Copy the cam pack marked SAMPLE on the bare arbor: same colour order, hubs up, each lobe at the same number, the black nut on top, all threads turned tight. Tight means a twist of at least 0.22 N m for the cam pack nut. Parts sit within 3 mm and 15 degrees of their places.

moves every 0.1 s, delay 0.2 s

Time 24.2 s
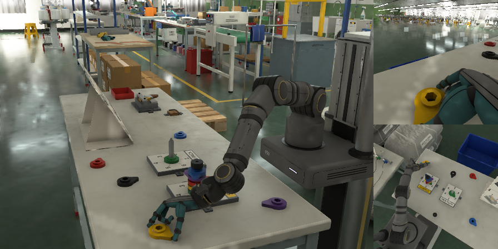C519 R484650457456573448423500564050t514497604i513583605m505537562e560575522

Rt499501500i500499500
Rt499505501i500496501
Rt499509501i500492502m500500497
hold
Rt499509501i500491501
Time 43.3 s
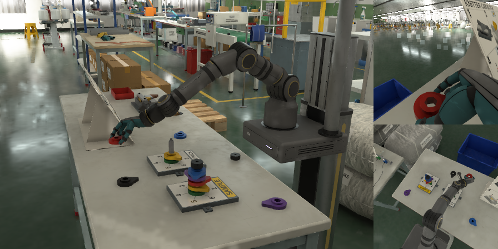C519 R442626561440567456441500581033t513508605i512570605m505538553e551557585

R556482497501525499500
R556484497501525499500
R555486497500525499500
R555488497500525499500
R553491498501525499500
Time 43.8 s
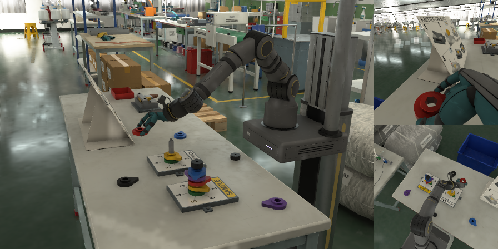C519 R466618561429567480474501596032t513509604i513570605m505538553e562548583

R551493497501525499500
R546498497501525499500
R538503497500523499500
R528508498500520499500
R518511498500515499500
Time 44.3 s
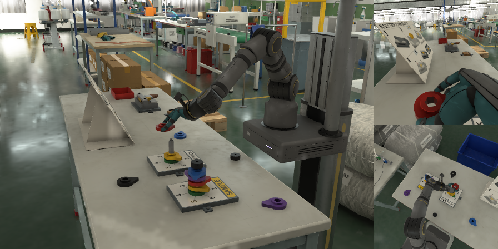C519 R482616561426568502503500600032t513509604i513570605m505538553e567547580

R510510499501511499500
R505507499
Rt501509500
hold
hold
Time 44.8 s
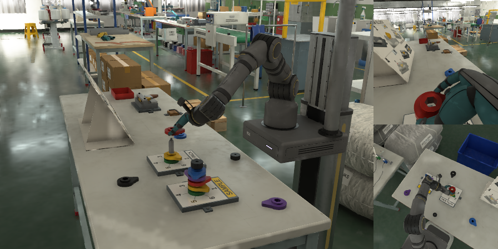C519 R487619560428568513518500598032t513509604i513570605m505538553e566551576

hold
R497504502499499498500
R494509502498499496500
R494514502498499496500
R496515502
R498514501499499499500
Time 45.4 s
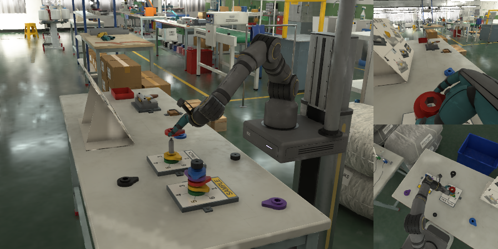C519 R486622560430571512518500598032t514509605i513570605m505538553e565552576

R499512501
R499510501e501505495
R500510501
R500511501
R500514500
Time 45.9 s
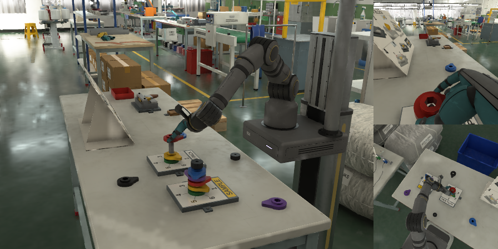C519 R486626561431571511517501599032t514509605i513570605m505538553e564554575

R499519500
R499522500
R500521500
R500519501
R500514501
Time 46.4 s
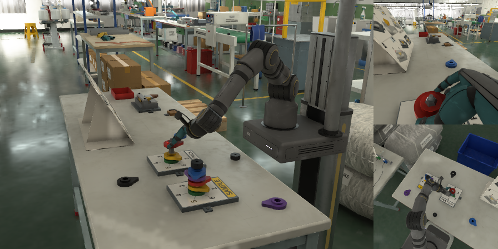C519 R486634560431571511517501599032t514509605i513570605m505538553e563557573

R499510501
hold
hold
R500500500
hold
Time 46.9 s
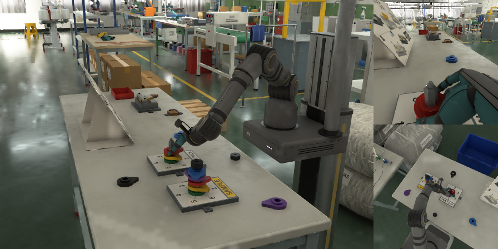C519 R486638560431571511517501599032t514509605i513570605m505538553e562559572

hold
Rt500504500i500495500
R500499501t500499500i500499500
R500499501500499500500i500501500
Rt500498500i500501500
Rt500498500i500502500
Rt500497500i500503500
Rt500493500i500507500m500499504
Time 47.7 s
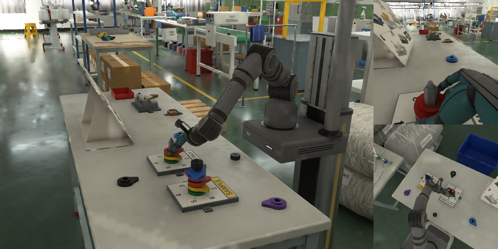C519 R486638560431571511516501599035t514507605i512572605m505538553e562559572

Rm500499506
Rm500499506
R500499500t499498499m500500505
R502496500m500500504
R506492500
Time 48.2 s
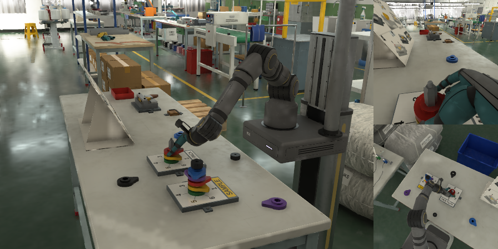C519 R486638560431571511516501599045t513500605i512579605m505536559e562559572

R512486499t500499500
R517482498
R522478497
R526475497
R535472495500497498500
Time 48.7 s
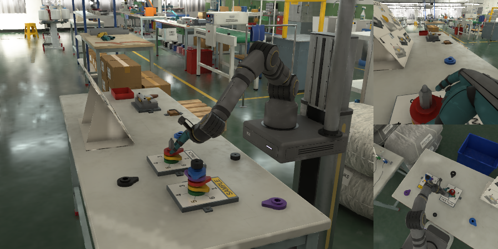C519 R491633560430571510516501599046t513499604i512579605m505536562e565554573

R545472493500493497500
R556480490500488495500
R562491488500485494500
R564503486500483494500
R564511485501483494500
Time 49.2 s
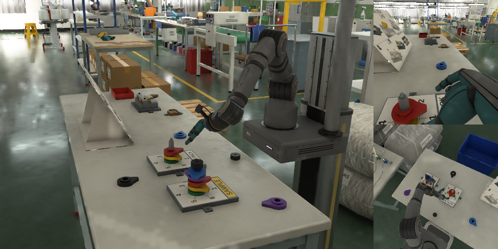C519 R509624556433574503506501600046t513499604i512579605m505536562e575543580

R564516484501483494500
R564518484501484493500
R564519484501484493500e521497498
R564519484501485494500e521500496
R560517485502487495500
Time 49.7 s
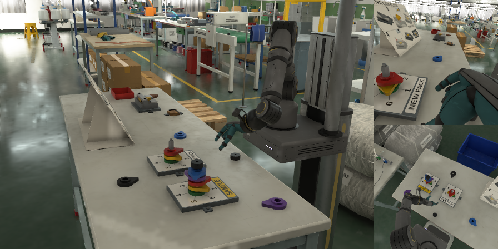C519 R532629550439578490485501599046t513499604i512579605m505536562e584539582

R554515487502489496500
R543510489501492497500
R533507492500494497500
R520503495500497498500
hold
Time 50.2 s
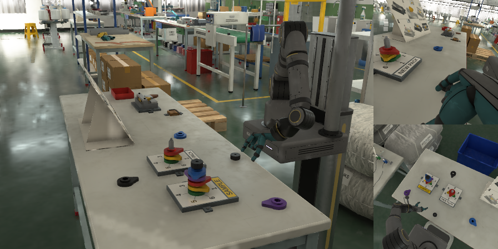C519 R554635544445582482469500595046t513499604i512579605m505536562e590540580

hold
hold
R499500501
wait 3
R498500501
hold
hold
B500503500
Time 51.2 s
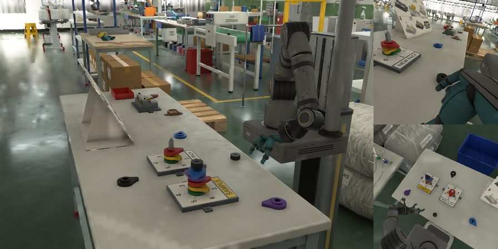C519 R558636542447583481467500594046t513499604i512579605m505536562e591540579

B500513500
B500528500
B500544500
B500555500
B501562500
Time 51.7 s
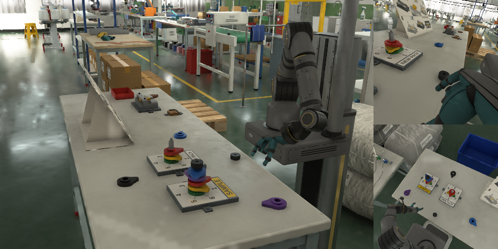C519 R562636531447583481467500594046t513499604i512579605m505536562e594540571

B501565500
B500564500
B500558500
B500548500
B500535500
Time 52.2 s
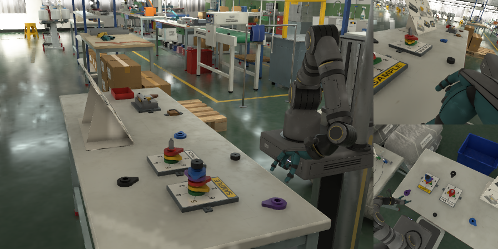C519 R573636502447583481467500594046t513499604i512579605m505536562e605540542

B500520500
hold
hold
hold
hold
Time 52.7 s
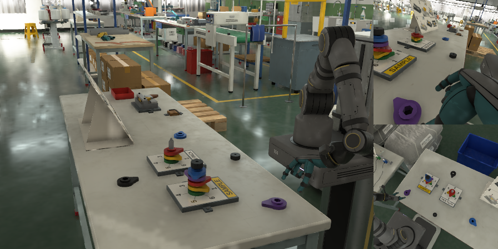C519 R575636496447583481467500594046t513499604i512579605m505536562e608540533

hold
hold
R498500500
R493504498
R487509496
R480517494
